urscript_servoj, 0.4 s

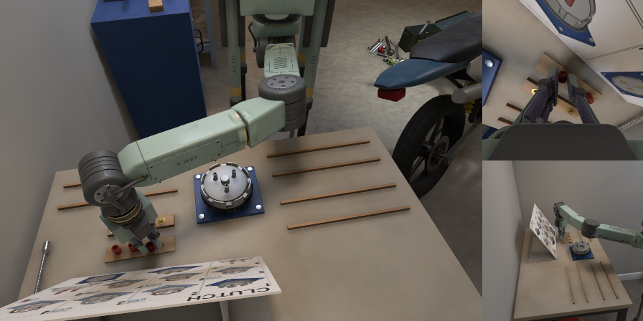R joints -7 103 94 66 76 92 71, 794 -278 41, 0 0 -100, 77 -64 0, 15. Torso joints 617. Base. Camera 1059 -29 661, -63 -7 -77, -7 100 -4
servoj([-0.1291, 1.8059, 1.6408, 1.1561, 1.3278, 1.6059, 1.2478])
rq_move(222)
set_torso([0.617])
set_base([0.000, 0.000, 0.0000])

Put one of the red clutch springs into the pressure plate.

servoj([-0.1229, 1.8713, 1.5999, 1.1145, 1.2878, 1.6797, 1.2682])
rq_move(231)
